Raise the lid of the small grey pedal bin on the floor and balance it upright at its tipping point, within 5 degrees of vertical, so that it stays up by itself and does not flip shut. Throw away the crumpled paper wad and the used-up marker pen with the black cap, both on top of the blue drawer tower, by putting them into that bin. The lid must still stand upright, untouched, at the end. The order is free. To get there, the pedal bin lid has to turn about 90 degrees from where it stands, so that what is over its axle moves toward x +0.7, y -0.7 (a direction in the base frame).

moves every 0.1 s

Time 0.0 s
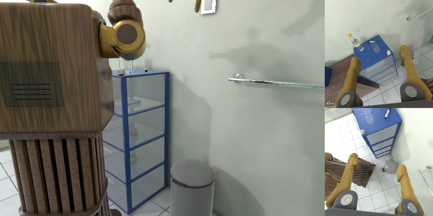C515 R524454474463576554593526526100e469412439 L398455502577536552553509416100e291452435

R500500498 L500500498
R500502498 L501501498
R500508498e499512512 L501508498e503510510
R500517499e499521512 L501517498e503519510
R500527499e499529512 L500527498e503527510
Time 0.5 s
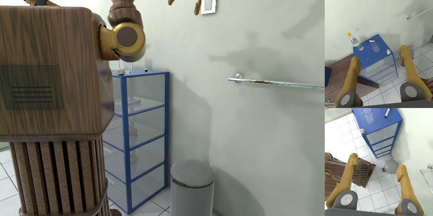C515 R523458474463576554593526526100e469414439 L398458502577536552553508416100e291454435

R501532499e500532513 L500532498e502531510
R501532498e500532513 L500533498e502531510
R501529498e500532512 L501530498e503529510
R500528498e499532512 L501528498e503529510
R500527498e499532511 L501526498e504529510
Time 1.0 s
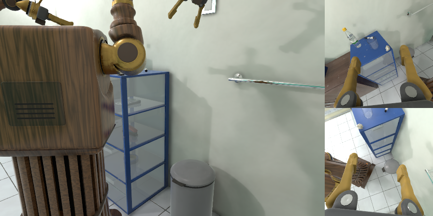C515 R524470474463576554593526527100e469425439 L398471502577536552553508416100e291465435

R500525498e499532511 L501524498e504529510
R500519499e499530511 L500519498e504525510
hold
hold
L501500498
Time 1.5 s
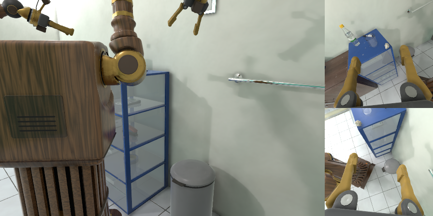C515 R523476474463576554593526526100e469434439 L398476502577536552553508416100e291474435

hold
hold
R501510500499501500500
R501522502498503499500
R501538506497505498500
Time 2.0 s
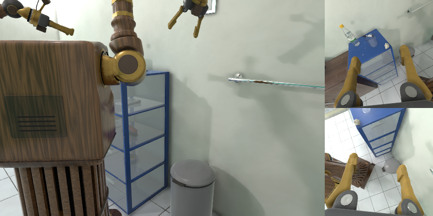C515 R524480475464576554593526525100e469434440 L398477502577536552553508416100e291474435

R501551509496506497500
R501561511495508497500e493516539
R501567512494508497495e495519544
R502571512493509497500e497521547
R502572512493510497489e499523547
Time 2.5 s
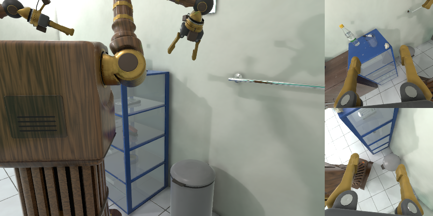C515 R524505480472581551596524513092e468438450 L398477502577536552553508416100e291474435

R503572511493510497500e502525547
R503572510493510497488e504527546
R503572509493510498500e508530546
R502572507494510498488e510532546
R502572505494510499500e513535545
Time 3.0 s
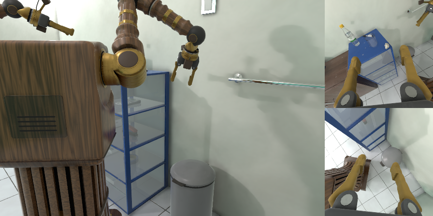C515 R525533485481586547597522498064e471446465 L398477502577536552553508416100e291474435

R502573504494510499488e516537543
R502573502495510500500e520540542
R502573500495510500487e522543540
R501573496496510501500e524546539
R500573494497510501488e526550536
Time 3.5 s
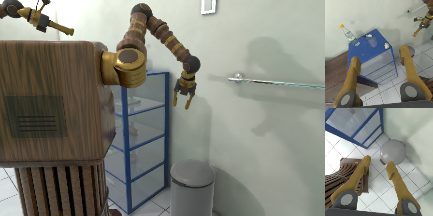C515 R525563486486589543596522484038e482460480 L398477502577536552553508416100e291474435

R499572491498509501500e527553533
R497572489498509501488e528557529
R496571486499509501500e528560525
R495571483500509501488e528564521
R494570481501509501500e526568517
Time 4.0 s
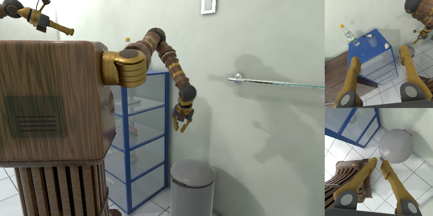C515 R524591482490590542593524472010e496482491 L398477502577536552553508416100e291474435

R493569479502509501488e525570512
R492569477503509501500e524572507
R491568476503509501500e523573501
R490568475504509501500e519574496
R490567475505509500500e518574489
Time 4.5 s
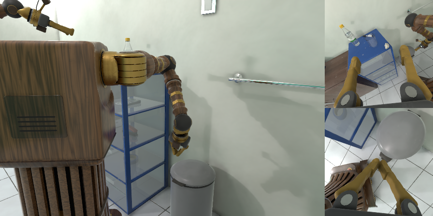C515 R520619474494588547588527462000e508511493 L398477502577536552553508416100e291474435

R489567474506509500500e514575484
R489566474507509500500e509575479
R488566475508510499500e504574475
R488566477509510499500
R489564481510511498500e506563464
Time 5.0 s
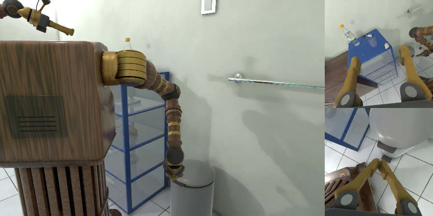C515 R516646465501582557583531454000e513543483 L398477502577536552553508416100e291474435

R493558487510511498500e511553459
R497546494509510498500e514538463
R500533499508508498500e513524471
R501519501e509512483
hold
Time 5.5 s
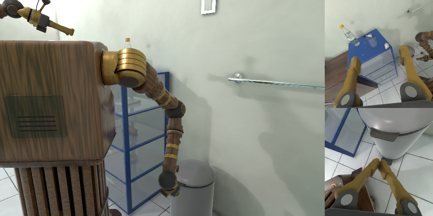C515 R515662463510575565578534448000e518559469 L398477502577536552553508416100e291474435

R500503500501501500500
hold
R500500499
hold
hold
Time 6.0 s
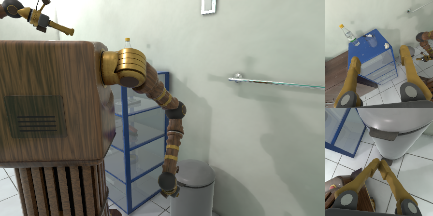C515 R515662463511575565578535448000e518560468 L398477502577536552553508416100e291474435

R502507507500500499500e501498501
R504515515500501499500
R508523523500501498500
R510525528500501498500
R513522530501501497500
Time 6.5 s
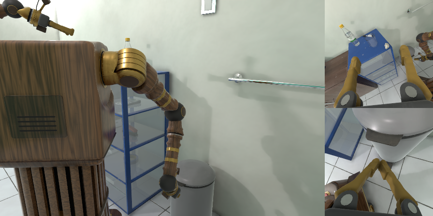C515 R517669470513575565578533447000e518562467 L398477502577536552553508416100e291474435

R514517528
R513505522
R510492516
R506479509
R504470503
